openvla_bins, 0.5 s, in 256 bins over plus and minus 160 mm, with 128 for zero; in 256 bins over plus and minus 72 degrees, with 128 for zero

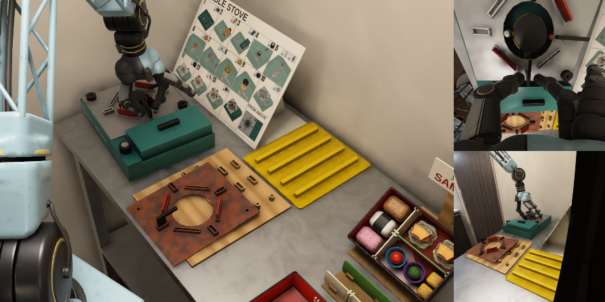R -206 -119 1392, 8 70 71, 84 -44 33, 17, tips 0 -22 175, 30 113 166, 0 19 178, -30 115 164. Camera 969, 1 -74 -68

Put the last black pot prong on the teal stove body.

128 114 107 128 131 131 33 128 128 128 128 133 123 128 130 128 128 131 126
